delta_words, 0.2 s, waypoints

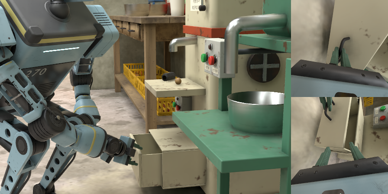R -48 605 1697, 52 49 70, 30 -87 39, 60. L -96 680 1854, 81 57 13, 56 -82 10, 9. Camera 827, 0 20 98, 100 2 0

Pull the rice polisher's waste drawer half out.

R right 0 tipright 1 close 4 L left 3 down 2 near 1 tipleft 1 open 17
